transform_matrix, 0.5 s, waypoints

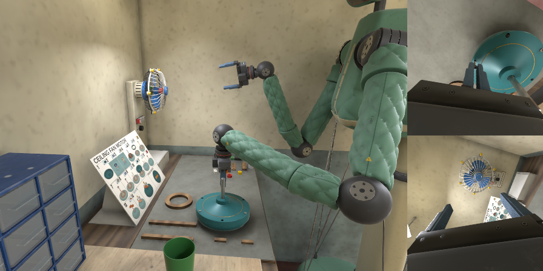R 701 1 1346, 98 11 -17, -10 -42 -90, 110. L 611 362 933, 0 0 -100, -33 94 0, 7. Base. Camera 401 1270 1403, 30 -92 -27, -95 -31 0
right matrix: 0.172 -0.103 0.980 0.701 -0.899 -0.422 0.114 0.001 0.402 -0.901 -0.165 1.346; gripper: 0.110
left matrix: -0.943 -0.333 -0.002 0.611 -0.333 0.943 0.001 0.362 0.001 0.001 -1.000 0.933; gripper: 0.007
base: 0.000 0.000 0.000

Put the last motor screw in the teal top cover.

right matrix: 0.172 -0.103 0.980 0.702 -0.899 -0.422 0.114 0.001 0.402 -0.900 -0.165 1.346
left matrix: -0.944 -0.329 0.002 0.611 -0.329 0.944 -0.001 0.361 -0.002 -0.001 -1.000 0.921; gripper: 0.000
base: 0.000 0.001 -0.001
